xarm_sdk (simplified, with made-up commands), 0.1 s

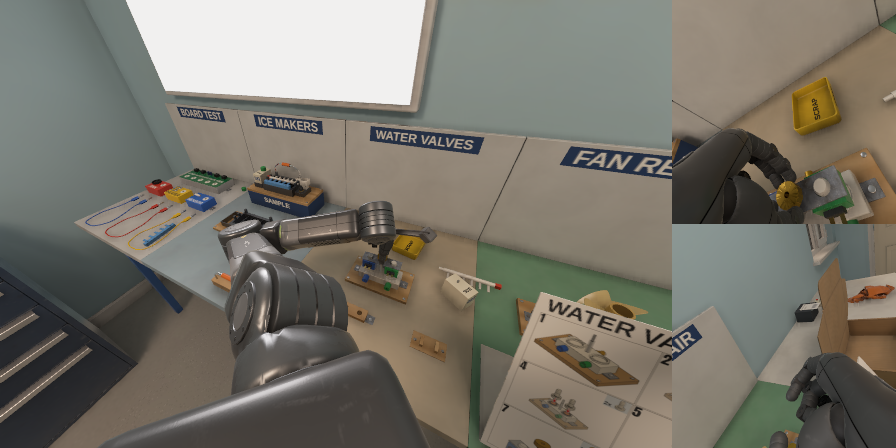R 607 57 333, 49 66 -57, 80 -60 0, 19, tips 17 23 106, 17 71 108, 6 43 74, -10 40 66, -21 39 59. L 284 478 106, 0 0 -100, -58 -82 0, 24, tips 15 -28 125, 23 -66 126, 7 -67 126, -10 -40 66, -22 -39 60. Base. Head 72 38. Camera 36 85 580, 22 75 -62, 95 -30 -4
right.set_servo_cartesian([606.5, 57.1, 333.5, -179.9, -55.0, 53.1])
right.set_gripper_position(171)
right.move_thumb(16.8, 22.9, 106.1)
right.move_index(16.9, 71.1, 107.7)
right.move_middle(6.2, 43.4, 74.3)
right.move_ring(-9.5, 40.4, 65.8)
right.move_little(-21.3, 39.4, 59.2)
left.set_servo_cartesian([284.0, 478.0, 106.3, -180.0, 0.0, -35.1])
left.set_gripper_position(208)
left.move_thumb(15.1, -27.8, 124.7)
left.move_index(23.4, -65.5, 126.0)
left.move_middle(6.5, -67.2, 126.0)
left.move_ring(-10.1, -40.1, 66.0)
left.move_little(-21.6, -38.7, 59.7)
base.move(0.0, 0.0, 0.0)
head.move(72.3, 37.5)

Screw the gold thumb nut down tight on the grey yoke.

right.set_servo_cartesian([606.3, 57.1, 333.6, -179.9, -55.1, 53.1])
right.set_gripper_position(173)
right.move_thumb(16.7, 22.8, 106.1)
right.move_middle(6.2, 43.5, 74.4)
right.move_ring(-9.5, 40.6, 65.8)
right.move_little(-20.7, 39.2, 58.7)
left.set_servo_cartesian([283.8, 477.8, 105.1, -180.0, 0.1, -40.5])
left.set_gripper_position(68)
left.move_thumb(15.6, -35.1, 123.2)
left.move_index(22.9, -61.1, 125.0)
left.move_middle(6.6, -61.2, 124.9)
left.move_ring(-10.2, -40.2, 65.7)
left.move_little(-21.4, -38.6, 59.8)
head.move(72.2, 37.5)
